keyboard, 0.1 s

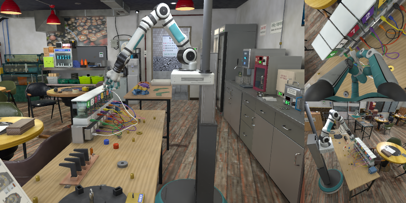R -323 256 1643, -51 85 14, 82 53 -22, 39, tips 0 28 100, 14 -1 145, 16 22 108, -16 22 108, -13 -1 144. Base. Camera 1418, 0 21 98, 100 1 0

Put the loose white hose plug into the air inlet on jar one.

> d5 f21 s2 x1
